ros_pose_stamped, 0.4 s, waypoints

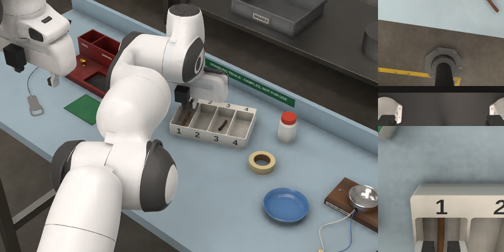R 836 -108 51, 9 3 -100, 26 -97 0, 11. L 485 30 301, 0 0 -100, 0 -100 0, 80. Camera -200 -767 1014, 64 41 -65, 53 -85 0
right_pose: {position: {x: 0.8360, y: -0.1077, z: 0.0507}, orientation: {x: -0.991, y: -0.129, z: -0.045, w: 0.007}}
right_gripper: {position: 0.0109}
left_pose: {position: {x: 0.4846, y: 0.0299, z: 0.3014}, orientation: {x: -1.000, y: 0.000, z: 0.000, w: 0.000}}
left_gripper: {position: 0.0800}

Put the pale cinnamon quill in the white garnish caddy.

right_pose: {position: {x: 0.8224, y: -0.1106, z: 0.1313}, orientation: {x: -0.991, y: -0.129, z: -0.044, w: 0.007}}
right_gripper: {position: 0.0509}
left_pose: {position: {x: 0.4835, y: 0.0300, z: 0.3019}, orientation: {x: -1.000, y: 0.000, z: 0.000, w: 0.000}}
